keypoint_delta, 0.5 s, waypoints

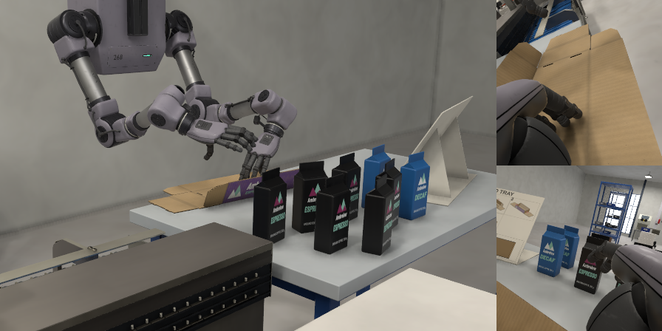R -35 420 1818, 53 82 23, 80 -38 -47, 96, tips 15 -36 108, 29 131 106, 5 131 107, -19 131 103, -45 124 84. L 29 535 2030, -15 99 8, 46 0 89, 96, tips 15 12 123, 26 -104 125, 5 -106 126, -16 -107 122, -40 -102 103. Base. Camera 1354, 1 24 97, 100 -3 0

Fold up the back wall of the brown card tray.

R392528600570496455533428477t500518512i498479516m500480516r502480516l504483516 L503481490509500493503502507t500500500i500498500m500502501r500501500l500500500 B500500500
